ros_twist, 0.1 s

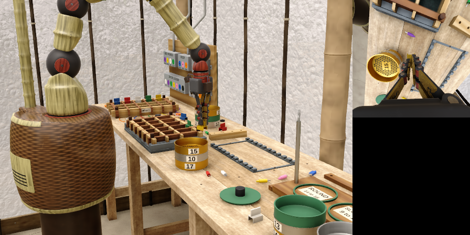R 466 -317 152, 0 -1 -100, 100 -3 0, 3. Base. Camera -814 -1468 605, 68 69 -25, 71 -71 -3

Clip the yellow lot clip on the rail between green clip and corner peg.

twist: {linear: {x: 0.173, y: 0.215, z: 0.000}, angular: {x: -0.01, y: 0.01, z: -0.57}}
gripper: {position: 0.000}
cmd_vel: {linear: {x: 0.000, y: 0.000}, angular: {z: 0.00}}
